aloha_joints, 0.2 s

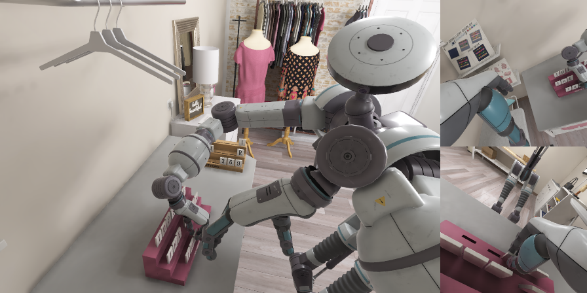R joints 101 25 -99 88 110 -84 -108, 601 -11 74, 6 -2 -100, -97 22 -6, 5, tips 22 43 154, 30 68 155, 6 69 154. L joints 34 79 30 140 85 -98 44, 459 380 495, -1 -1 -100, -100 1 1, 119, tips 21 14 152, 30 -130 154, 6 -130 154. Torso joints 458. Base. Camera 529 699 894, -1 -87 -50, -100 -2 5
[0.585, 1.373, 0.518, 2.449, 1.475, -1.707, 0.774, 1.00, 0.021, 0.014, 0.152, 0.030, -0.130, 0.154, 0.006, -0.130, 0.154, 1.768, 0.440, -1.731, 1.543, 1.919, -1.461, -1.882, 0.04, 0.022, 0.043, 0.154, 0.030, 0.068, 0.155, 0.006, 0.069, 0.154, 0.458, 0.000, 0.000, 0.000]

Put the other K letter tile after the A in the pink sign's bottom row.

[0.585, 1.373, 0.517, 2.449, 1.475, -1.707, 0.774, 1.00, 0.021, 0.013, 0.152, 0.030, -0.130, 0.154, 0.006, -0.130, 0.154, 1.770, 0.441, -1.729, 1.546, 1.920, -1.463, -1.880, 0.14, 0.022, 0.036, 0.153, 0.030, 0.077, 0.154, 0.006, 0.076, 0.154, 0.458, 0.000, 0.000, 0.000]
